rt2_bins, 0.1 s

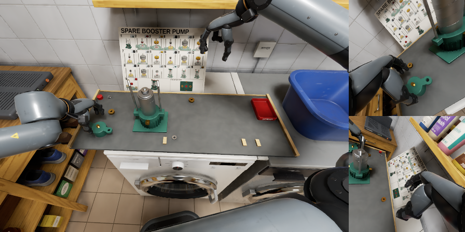R 582 -256 276, 0 -1 -100, 81 58 -1, 67, tips 16 5 124, 27 88 125, 6 89 125, -13 41 67. L 521 212 86, 1 2 -100, -96 27 0, 73, tips 17 -2 123, 28 -91 125, 6 -91 124, -13 -40 66. Base. Head -12 52. Camera 124 -16 546, 61 -13 -78, -21 -98 0

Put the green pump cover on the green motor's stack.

0 128 128 128 128 128 128 74 128 128 128 128 128 128 128 128 128 128 128 128 128 128 123 128 128 128 61 128 128 128 128 128 128 128 128 128 128 128 128 128 128 128 128 128
